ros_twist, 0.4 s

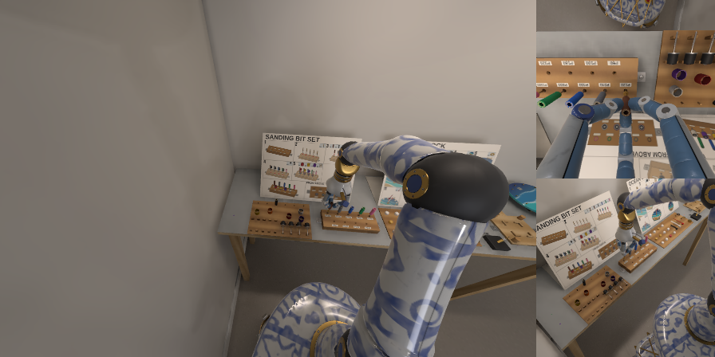R 506 93 948, -2 -1 -100, 24 97 -2, 8, tips 0 -12 146, 11 6 146, -10 6 146. Base. Camera 15 180 1542, 64 25 -72, 36 -93 0

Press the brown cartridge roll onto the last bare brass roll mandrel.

twist: {linear: {x: 0.002, y: -0.001, z: -0.025}, angular: {x: 0.00, y: 0.00, z: 0.00}}
gripper: {position: 0.000}
thumb: {thumb_x: 0.000, thumb_y: 0.000, thumb_z: 0.000}
index: {index_x: 0.000, index_y: 0.000, index_z: 0.000}
middle: {middle_x: 0.000, middle_y: 0.000, middle_z: 0.000}
cmd_vel: {linear: {x: 0.000, y: 0.000}, angular: {z: 0.000}}
